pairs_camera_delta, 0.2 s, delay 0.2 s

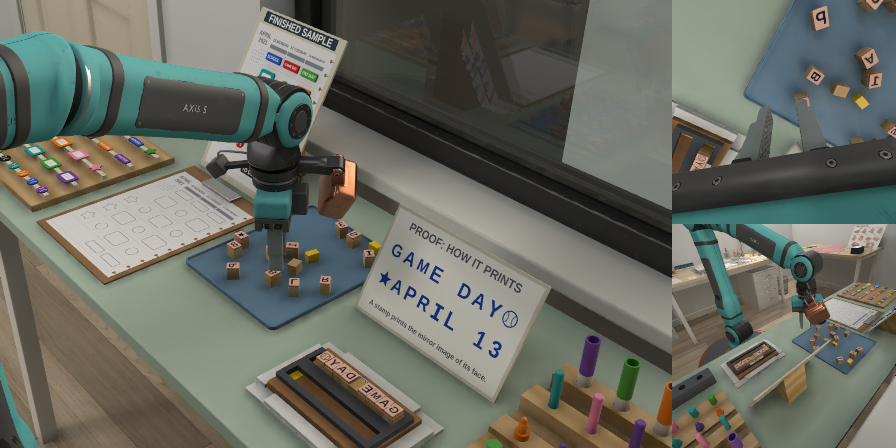R -85 45 1267, -1 85 52, 4 -52 85, 28. Camera 1536, 2 -85 -53

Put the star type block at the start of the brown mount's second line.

position x=-48 y=-46 z=+102 rotation rx=+1.0 ry=-26.8 rz=-16.1
